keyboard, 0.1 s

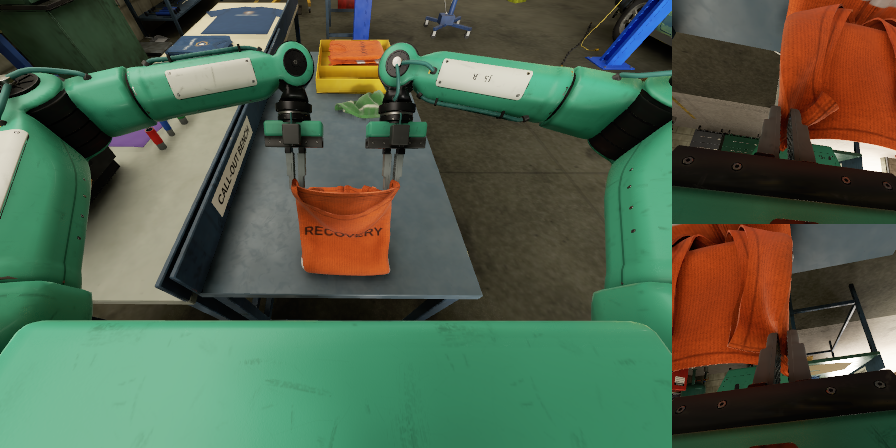R 117 350 336, -1 78 -63, 100 0 0, 8. L -83 350 339, -1 79 -62, 100 1 -1, 8. Base. Head 0 56. Camera 1396, 0 83 56, 100 0 0

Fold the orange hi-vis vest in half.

R> f8 w8 k1 x4 L> f9 w7 k1 x3
